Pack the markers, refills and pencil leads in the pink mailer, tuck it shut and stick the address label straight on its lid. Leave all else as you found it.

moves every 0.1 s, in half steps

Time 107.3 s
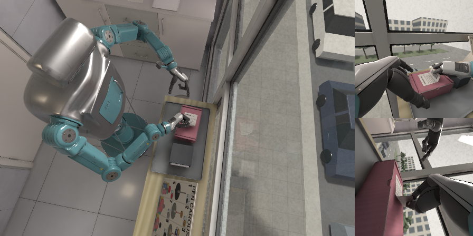C569 R518744335576565493544457578000t516535624i520545624m506545563e420739272 L505729374493571429403512522062t515506624i515401625m506457574e445718472

R499506498
hold
hold
R501502502490494507500t504509497i500490495
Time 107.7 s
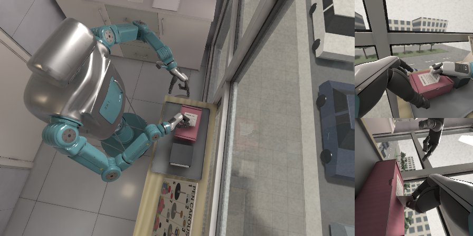C569 R518745334575566493544457579000t516535624i520545624m506545563e419740272 L505729374493571429403512522062t515506624i515401625m506457574e445718472

R503504501478490514500t502503499i500497499
R504506498471488515500t500499500i500501500 L500500500
R502508499470486515500t500499500
R502510499470486517500t500498500i500502501
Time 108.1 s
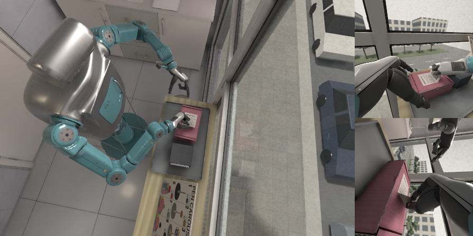C569 R518746334569571486540480590000t516532625i519544623m506545563e428732268 L505729374493571429403512522062t515506624i515401625m506457574e445718472

R502510499470486517500t501499500i501504502
R502512499472488516500t501496500i500510502m500500502
R501512502472488516500t501490500i499521501m500499506
R499512498471486515500t500489499i498524499
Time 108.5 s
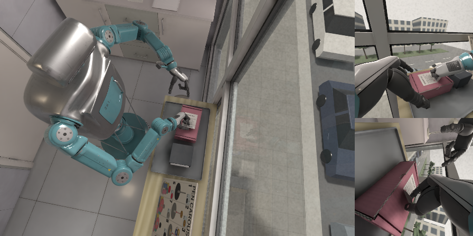C569 R518749334563575477533501594007t516527625i519555625m506544565e437725268 L505729374493571429403512522062t515506624i515401625m506457574e445718472

R498510494473486514500t499499500i497509500m500500506
R498506494484492509500t499498500i497503500m500500506
R500504496t500495500i498505501
R501504493501500502500t500495500i499506500
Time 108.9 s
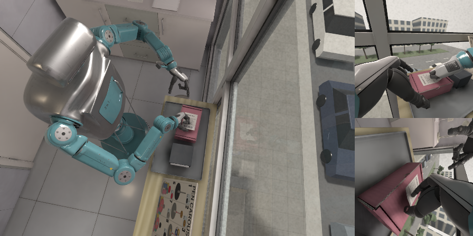C569 R518750333560575472526514595020t515520624i515568625m506543573e441721268 L505729374493571429403512522062t515506624i515401625m506457574e445718472

R500504491t500497500i499507500
R500504491502500499500t500498500i499508500m500500501
R500504491502500499500t500498500i499509500
Ri500509500
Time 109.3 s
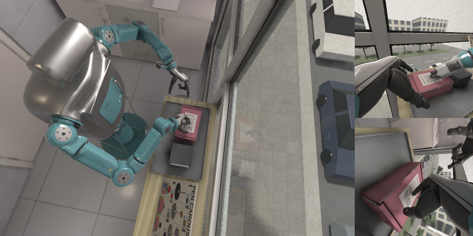C569 R518750331560576473526513596027t515518624i514576625m506543574e440721267 L505729374493571429403512522062t515506624i515401625m506457574e445718472

R499502494503500501500t500498500i500509500
R499502494t500497500i501509500
R499502494504500498500t500497500i501508500
R500492500504500498500t500492500i501512500
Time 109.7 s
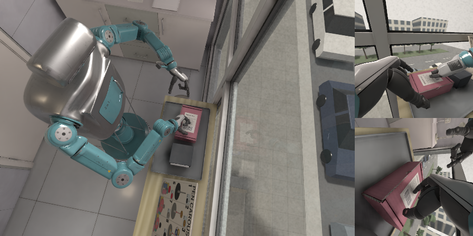C569 R517749330560576475525511596034t515515624i515584625m506543574e439721265 L505729374493571429403512522062t515506624i515401625m506457574e445718472

R501484506506500499500t500491500i501513500
R506482519508500499500i501505500
R509488531510500498500i500497501
R510496537509500496500i500494501
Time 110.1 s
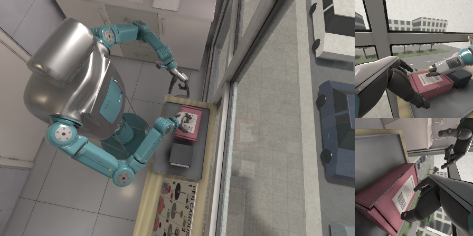C569 R519746335561577480525505597045t515506624i515590625m506543574e440721267 L505729374493571429403512522062t515506624i515401625m506457574e445718472

R509506535509500496500
R504514524508500499500
R500518511506500499500
R502518504504500498500
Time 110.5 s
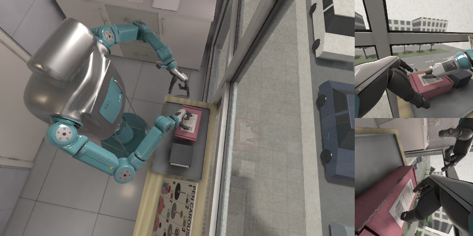C569 R519749339562577484525500597044t515506624i515588626m506543574e440723270 L505729374493571429403512522062t515506624i515401625m506457574e445718472

R501516502504500498500
R501510502
hold
Rt502504500i500498500
Rt502508500i500494500m500500498
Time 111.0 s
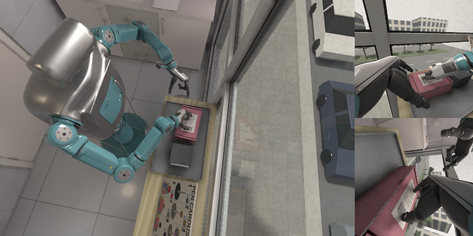C569 R520750340563576484526499597044t513506624i515587626m506543574e439724270 L505729374493571429403512522062t515506624i515401625m506457574e445718472

Rt502511500i501490500m500500497
R499498498t502508500i501492500m500500497
R498488496t502504500i500497500m500500497
R492470486t502494501i500506501m500500499
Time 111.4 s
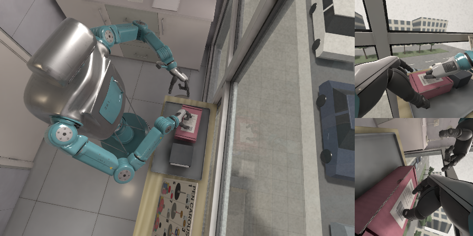C569 R519749339562577485525499597033t515514624i515580626m506544570e439724270 L505729374493571429403512522062t515506624i515401625m506457574e445718472

R479458472t501482501i500517500m500500502
R465454454t500477499i500523498m500500504
R457456442t500482498i500518497
R452458436t500490498
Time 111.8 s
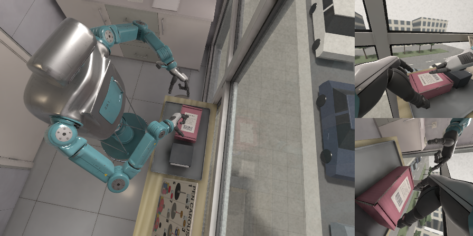C569 R512739329563577485525499597069t515490624i515604624m506543574e436721261 L505729374493570429403512522062t515506624i515401625m506457574e445718472

R452458436
R453460438
R457462442
R467472455
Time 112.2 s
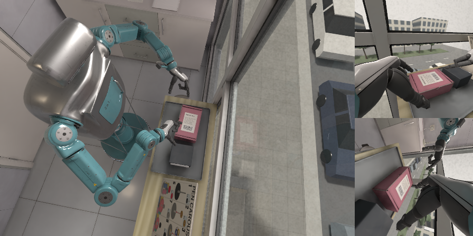C569 R502731316563576485525499597072t515488623i515606623m506544574e427715248 L505729374493570429403512522062t515506624i515401625m506457574e445718472

R481482471
R493492488
R498498496
hold
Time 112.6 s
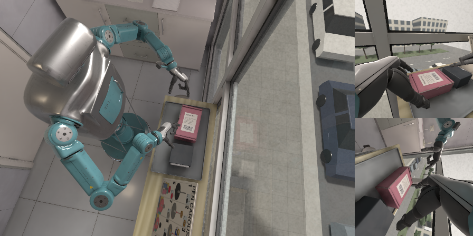C569 R500729314562577485525499597072t515488623i515606623m506544574e424713244 L505729374493571429403512522062t515506624i515401625m506457574e445718472

hold
hold
hold
hold
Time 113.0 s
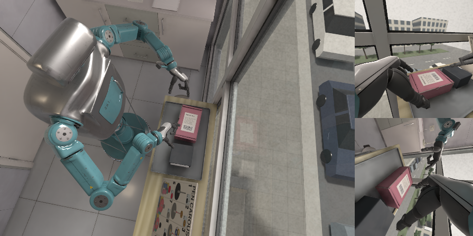C569 R500729314562577485525499597072t515488623i515606623m506544574e424713244 L505729374493571429403512522062t515506624i515401625m506457574e445718472

hold
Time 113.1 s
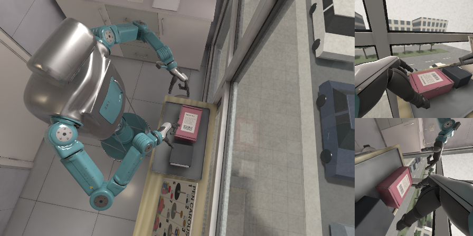C569 R500729314562577485525499597072t515488623i515606623m506544574e424713244 L505729374493571429403512522062t515506624i515401625m506457574e445718472

hold
hold
hold
hold
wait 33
done
